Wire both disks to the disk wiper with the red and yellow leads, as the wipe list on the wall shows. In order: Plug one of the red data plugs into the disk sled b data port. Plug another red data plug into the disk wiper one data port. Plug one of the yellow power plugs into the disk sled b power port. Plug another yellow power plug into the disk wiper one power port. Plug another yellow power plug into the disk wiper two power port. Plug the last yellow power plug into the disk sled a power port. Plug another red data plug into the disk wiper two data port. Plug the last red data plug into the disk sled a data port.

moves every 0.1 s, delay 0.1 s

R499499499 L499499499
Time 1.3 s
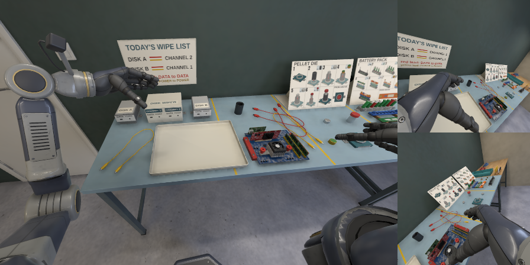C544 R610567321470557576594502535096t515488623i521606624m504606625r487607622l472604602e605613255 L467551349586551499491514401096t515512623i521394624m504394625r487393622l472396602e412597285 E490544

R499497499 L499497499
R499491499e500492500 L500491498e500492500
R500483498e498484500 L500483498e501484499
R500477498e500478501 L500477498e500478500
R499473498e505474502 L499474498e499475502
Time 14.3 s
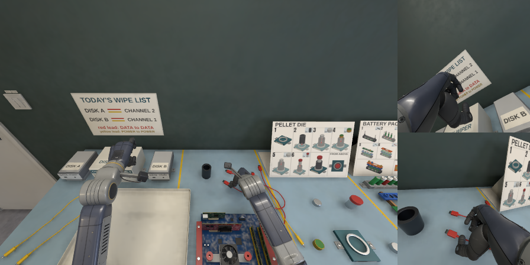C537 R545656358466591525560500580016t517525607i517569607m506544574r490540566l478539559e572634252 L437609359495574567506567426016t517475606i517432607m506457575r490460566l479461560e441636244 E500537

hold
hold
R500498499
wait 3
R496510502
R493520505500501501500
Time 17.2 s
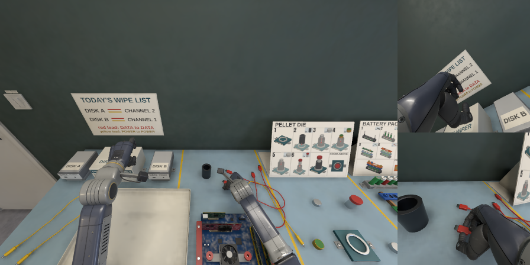C537 R540670363466590526561500580005t518531606i518560608m506544574r490540566l478539559e571634255 L437609359495574567506567426016t517475606i517432607m506457575r490460566l479461560e441636244 E500537

Rm500500497r500500497
Rt500511495i502488494m500500497r500500497l501500498
Rm500500497l501501498
Rm500500497r500500497l500500498
R500499498t500512494i502487494m500500497r500500497l500500498
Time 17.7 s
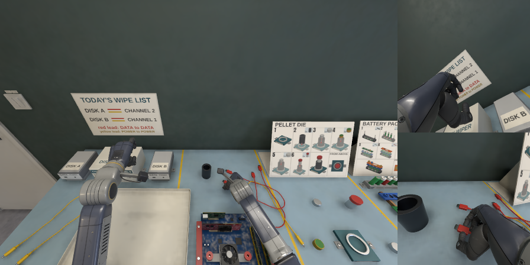C537 R540670363466590526561500580005t518532606i518560608m506544569r490540561l479540555e571634255 L437609359495574567506567426016t517475606i517432607m506457575r490460566l479461560e441636244 E500537

R501480498m500500497l500500498
R503459498500500502500t500510495i502488494m500500497r500501497l500501498
R507448497503498504500t500509495i502489494m500500497l500501498
R510448495504497506500t500508496i502491495
R512450494505496508500t500509495i502489494m500501498r500501499l500501499e510498500
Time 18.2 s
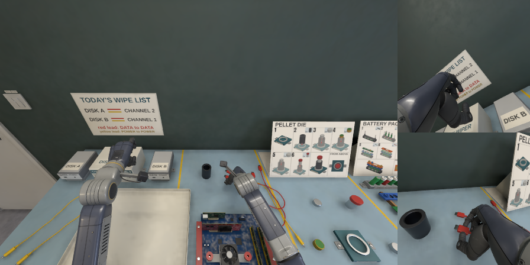C537 R541655362463589527560500580005t518532606i518560608m506544565r490541557l479541552e572633255 L437609359495574567506567426016t517475606i517432607m506457575r490460566l479461560e441636244 E500537

R514450495506495510500t500511494i502488493e512497500
R514451495507495510500t501512494i503487492r499501499e512496502
R514451495507495510500t501511494i503488493r499501499
R514450496506495512500t500506497i502492496
R513450496506494513500t500505497i499493496r500501499
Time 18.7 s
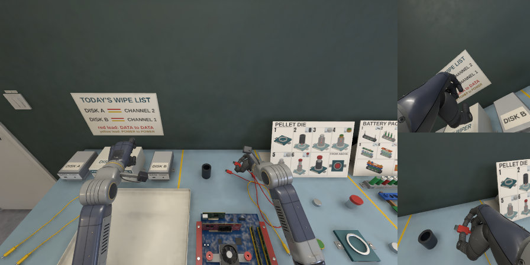C537 R549624359444576533552501585005t518533606i520560609m506545563r490542556l478542551e579631257 L437609359495574567506567426016t517475606i517432607m506457575r490460566l479461560e440636244 E500537

R512451497507494513500
R512451498507495513500
R511451499506495514500t500504498
R510451499506495515500t500506497i502491495e518487512
R510451499507495515500t500507496i502490494e517486511
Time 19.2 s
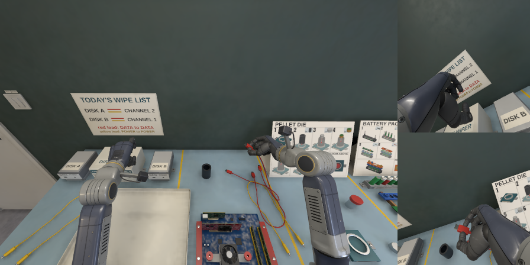C537 R554599359426557535543502590005t518532606i518560608m506545563r490543556l478542551e586626262 L437609359495574567506567426016t517475606i517432607m506457575r490460566l479461560e440636244 E500537

R511451499507495515500t500509496i502489494
R510451499506495516500t501510495i503488493
R509451500506495515500t501512494i503487492
R508451500506495514500i502486492
R508451499506495514500t501508496i500490494
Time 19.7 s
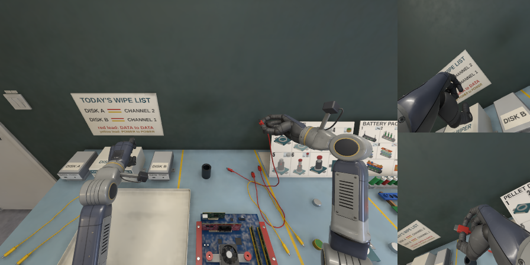C537 R559571359410529532534502594005t518533606i521560608m506545563r490543556l478542551e594619270 L437609359495574567506567426016t517475606i517432607m506457575r490460566l479461560e440636244 E500537

R508451499505496514500t500507497i500491495e510483515
R508451499504496513500t500505497i501492496e511481515
R508450498504496512500t500507496i501491495
R506450498503496512500t500508495i502490494
R505450498503496511500t500510495i502489493
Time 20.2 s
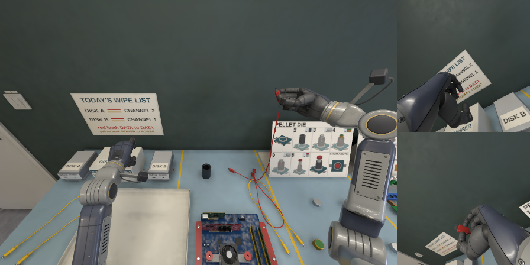C537 R563543358403503525525501597005t518532607i518560608m506545563r490543556l478542551e599608279 L437609359495574567506567426016t517475606i517432607m506457575r490460566l479461560e440636244 E500537

R505450498503497510500t501511494i503487492
R505450498502497509500t501512494i503486492
R504449498502497508500e507469515
R502449498502499506500e508467513
R501449498501500503500e507463513
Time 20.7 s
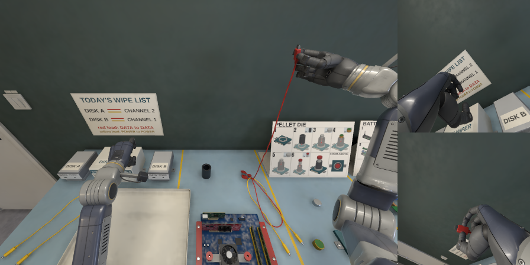C537 R567511358403483518518501598005t518532606i521559608m506545563r490543556l478542551e604589290 L437609359495574567506567426016t517475606i517432607m506457575r490460566l479461560e441636244 E500537

R500448499e506456513
R499451499500500501500e504458510
R498470498
R499490498
hold
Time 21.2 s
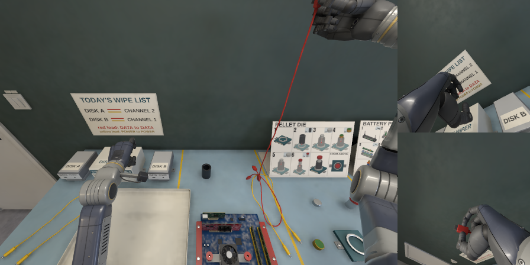C537 R567490358403481517518501598004t518533607i522559609m506545563r490543556l478542551e606573294 L437609359495574567506567426016t517475606i517432607m506457575r490460566l479461560e441636244 E500537

hold
hold
hold
R498499497t502512493
R497499497
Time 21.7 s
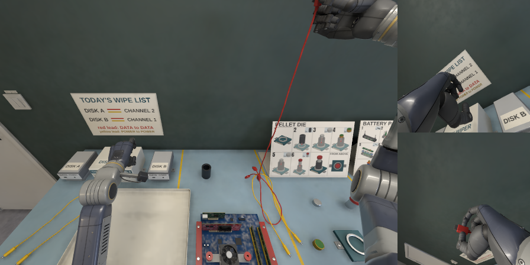C537 R567489358403481518518501598004t518533607i522559609m506545563r490543556l478542551e605573294 L437609359495574567506567426016t517475606i517432607m506457575r490460566l479461560e440636244 E500537

R498500498
hold
hold
hold
hold
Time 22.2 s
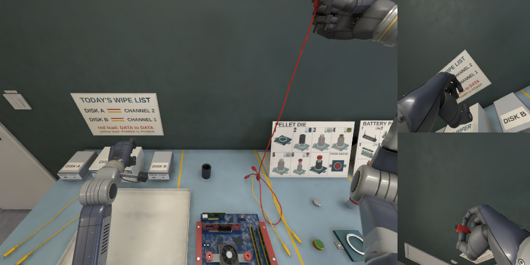C537 R567490358404481518518501598004t518533606i522559609m506545563r490543556l478542551e605573294 L437609359495574567506567426016t517475606i517432607m506457575r490460566l479461560e440636244 E500537

hold
hold
hold
Rt503512494
hold
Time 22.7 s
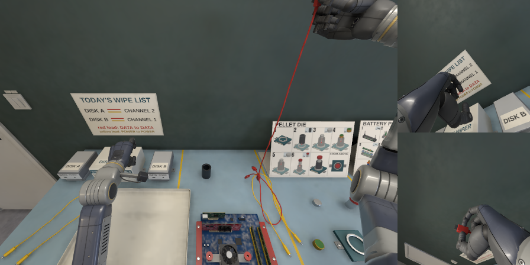C537 R567490358403481518518501598004t518533606i522559609m506545563r490543556l478542551e605573294 L437609359495574567506567426016t517475606i517432607m506457575r490460566l479461560e440636244 E500537

hold
hold
hold
hold
hold
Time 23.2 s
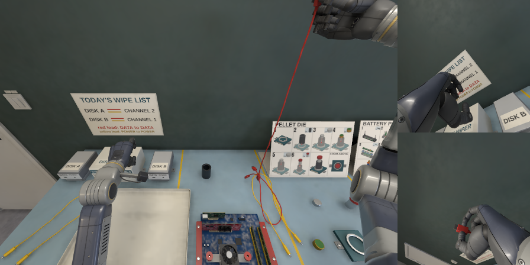C537 R567490358403481518518501598005t520532607i522559608m506545563r490543556l478542551e605573294 L437609359495574567506567426016t517475606i517432607m506457575r490460566l479461560e440636244 E500537

R508501498
R517504498
R521506498
R521506499
R521506499
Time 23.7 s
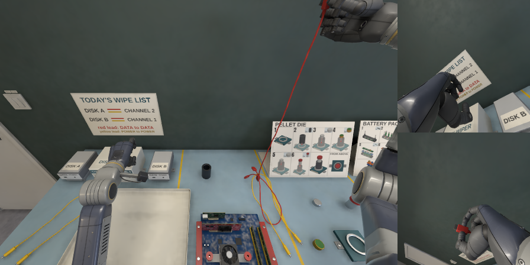C537 R573491357404481518518501598005t520532607i522559608m506545563r490543556l478542551e607574293 L437609359495574567506567426016t517475606i517432607m506457575r490460566l479461560e440636244 E500537

R520505498
R519505498
R519505498
R520506498
R520506499t502510495i499488492
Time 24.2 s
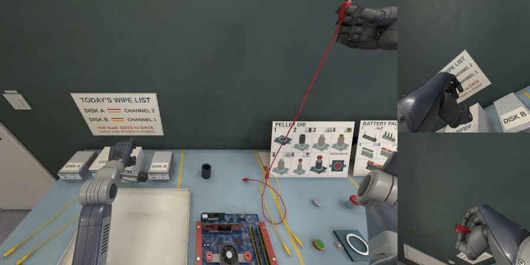C537 R585495357404481518518501598005t520532607i522559608m506545563r490543556l478542551e609574290 L437609359495574567506567426016t517475606i517432607m506457575r490460566l479461560e440636244 E500537

R519505499t501506497i498492495
R519504498t501505498i499493496
R519505498t500505497i501494496e507495494
R518505498i501494497
R511503498t499505497
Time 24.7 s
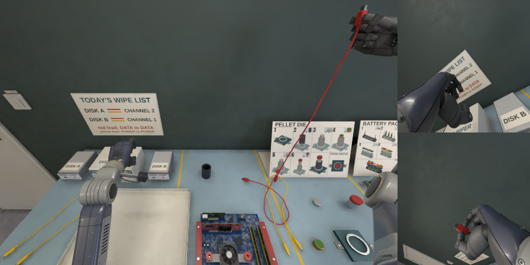C537 R596499357403481518518501598005t521532607i518559608m506545563r490543556l478542551e611573288 L437609359495574567506567426016t517475606i517432607m506457575r490460566l479461560e440636244 E500537

hold
hold
hold
hold
hold
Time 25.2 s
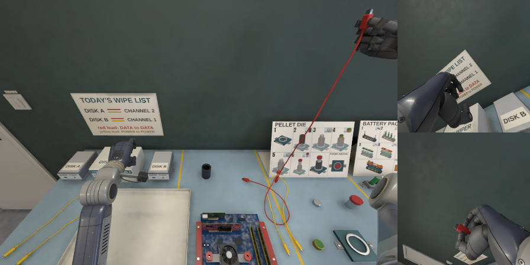C537 R599500357403481518518501598005t520532607i518560608m506545563r490543556l478542551e612573287 L437609359495574567506567426016t517475606i517432607m506457575r490460566l479461560e440636244 E500537

R498498499
hold
hold
hold
hold
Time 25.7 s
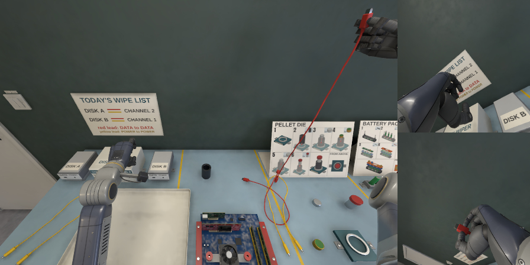C537 R599499358404481518518501598005t520532607i518560608m506545563r490543556l478542551e612573287 L437609359495574567506567426016t517475606i517432607m506457575r490460566l479461560e440636244 E500537

R500500489
R502500481
R503500478
R502500477
R501499478
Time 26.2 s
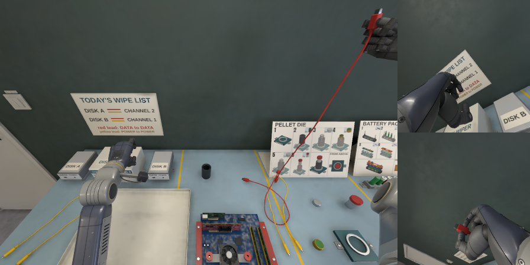C537 R600500352404481518518501598005t520532607i518560608m506545563r490543556l478542551e613575285 L437609359495574567506567426016t517475606i517432607m506457575r490460566l479461560e440636244 E500537

R502500479t498505497
R502500479
R502500478
R502500478
R501500479
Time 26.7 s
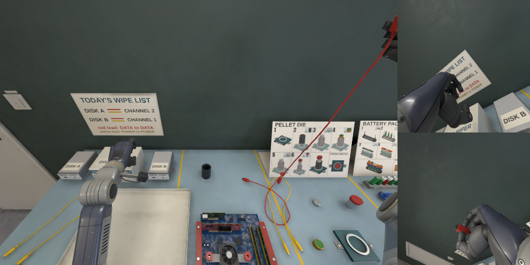C537 R602500340404481518518501598005t518532607i518560608m506545563r490543556l478542551e616579281 L437609359495574567506567426016t517475606i517432607m506457575r490460566l479461560e440636244 E500537

R501499479
R502499479
R502500478e506504489
R501500480
R501500487
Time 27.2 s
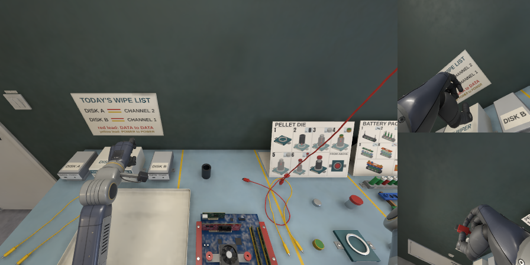C537 R603500329404481518518501598005t518532606i518560608m506545563r490543556l478542551e618581276 L437609359495574567506567426016t517475606i517432607m506457575r490460566l479461560e440636244 E500537

hold
R498499499
hold
hold
hold
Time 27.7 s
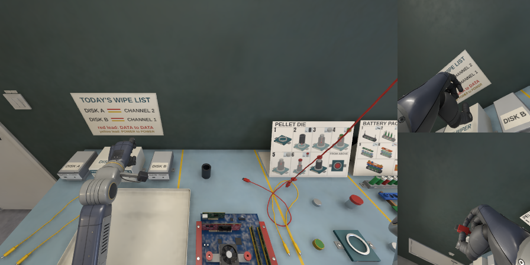C537 R604501326404481518518501598005t518532606i518560608m506545563r490543556l478542551e619582274 L437608359495574567506567426016t517475606i517432607m506457575r490460566l479461560e440636244 E500537

hold
hold
hold
hold
Rt500504498i502492496
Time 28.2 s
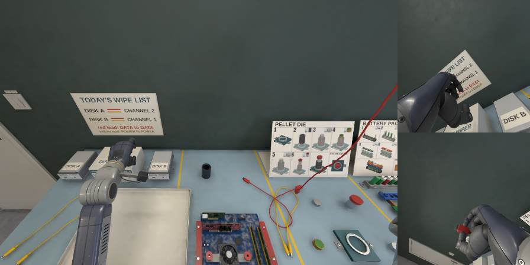C537 R604500326404481518518501598005t518532606i518560608m506545563r490543556l478542551e619581275 L437608359495574567506567426016t517475606i517432607m506457575r490460566l479461560e440636244 E500537

hold
hold
hold
hold
hold
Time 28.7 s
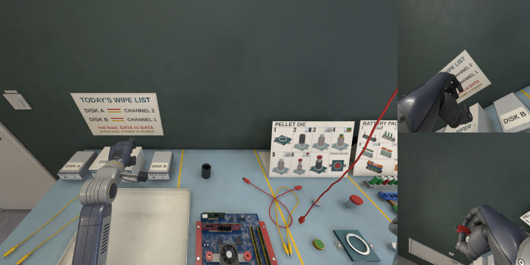C537 R604500326404481518518501598005t518532607i519560608m506545563r490543556l478542551e619581275 L437608359495574567506567426016t517475606i517432607m506457575r490460566l479461560e440636244 E500537

hold
hold
hold
hold
hold
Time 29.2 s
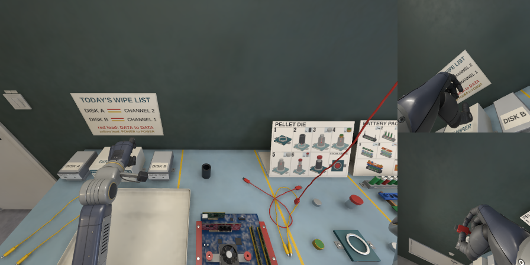C537 R604500326404481518518501598005t518532607i519560608m506545563r490543556l478542551e619581275 L437608359495574567506567426016t517475606i517432607m506457575r490460566l479461560e440636244 E500537

hold
hold
hold
hold
hold
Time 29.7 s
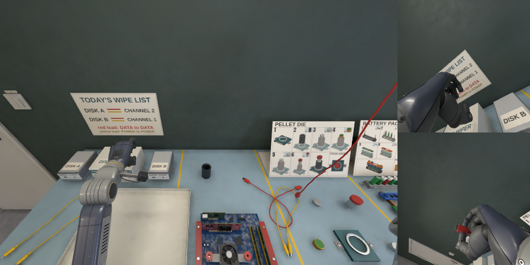C537 R604500326404481518518501598005t518532607i519560608m506545563r490543556l478542551e619581275 L437608359495574567506567426016t517475606i517432607m506457575r490460566l479461560e440636244 E500537

hold
hold
hold
hold
hold
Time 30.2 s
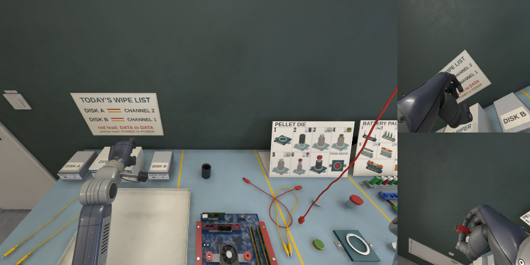C537 R604500326404481518518501598005t518532607i519560608m506545563r490543556l478542551e619581275 L437608359495574567506567426016t517475606i517432607m506457575r490460566l479461560e440636244 E500537

hold
hold
hold
hold
hold
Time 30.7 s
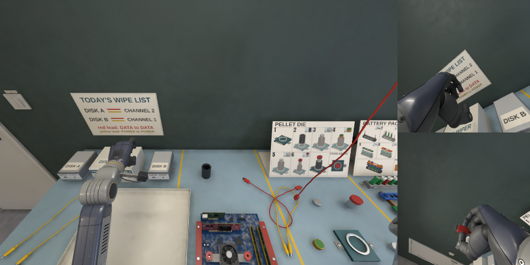C537 R604500326404481518518501598005t518532607i519560608m506545563r490543556l478542551e619581275 L437608359495574567506567426016t517475606i517432607m506457575r490460566l479461560e440636244 E500537

hold
hold
hold
hold
hold
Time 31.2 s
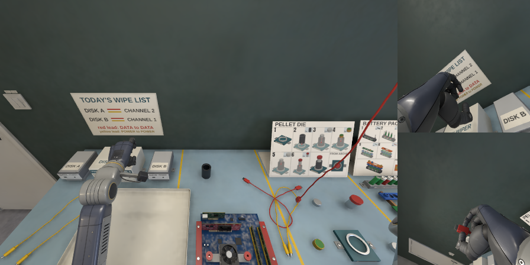C537 R604500326404481518518501598005t518532607i519560608m506545563r490543556l478542551e619581275 L437608359495574567506567426016t517475606i517432607m506457575r490460566l479461560e440636244 E500537

hold
hold
hold
hold
hold
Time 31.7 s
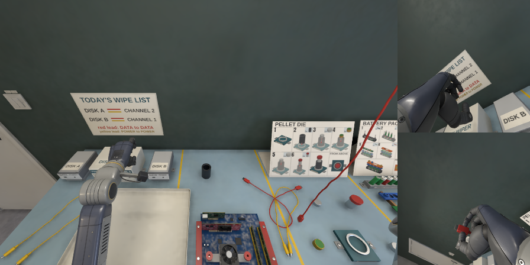C537 R604500326404481518518501598005t518532607i519560608m506545563r490543556l478542551e619581275 L437608359495574567506567426016t517475606i517432607m506457575r490460566l479461560e440636244 E500537

hold
hold
hold
hold
hold
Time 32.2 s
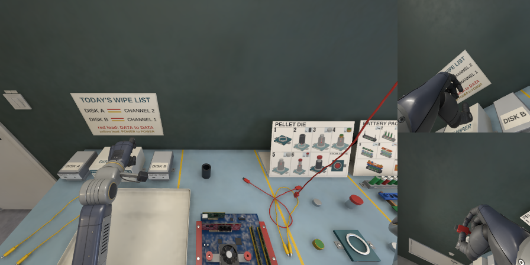C537 R604500326404481518518501598005t518532607i519560608m506545563r490543556l478542551e619581275 L437608359495574567506567426016t517475606i517432607m506457575r490460566l479461560e440636244 E500537

hold
hold
hold
hold
hold
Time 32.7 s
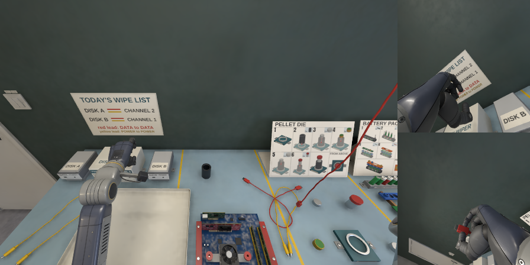C537 R604500326404481518518501598005t518532607i519560608m506545563r490543556l478542551e619581275 L437608359495574567506567426016t517475606i517432607m506457575r490460566l479461560e440636244 E500537

hold
hold
hold
hold
hold
